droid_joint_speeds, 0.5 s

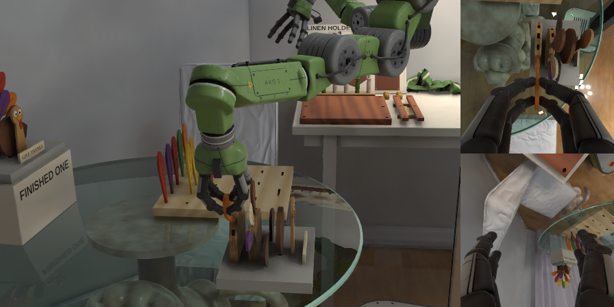R joints 44 15 69 38 102 -153 -95, 540 -438 331, 40 39 -83, -69 72 0, 126, tips 18 -74 147, 18 74 147, -18 74 147, -18 -74 147. L joints 64 39 43 14 71 -145 9, 356 636 189, 7 -34 -94, -98 -21 1, 0, tips 19 8 146, 18 -8 146, -18 -9 146, -18 8 146. Torso joints 717. Base. Camera -36 1633 651, 34 -88 -32, -94 -35 -3

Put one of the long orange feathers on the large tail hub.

[0.00, 0.00, 0.00, 0.00, 0.00, 0.00, 0.00, 0.00, 0.000, 0.000, 0.000, 0.000, 0.000, 0.000, 0.000, 0.000, 0.000, 0.000, 0.000, 0.000, -0.01, -0.02, 0.02, 0.00, 0.00, 0.00, 0.00, 0.98, 0.000, 0.028, 0.013, 0.000, -0.044, 0.021, 0.000, -0.038, 0.016, 0.000, 0.040, 0.020, 0.000, 0.000, 0.000, 0.000]
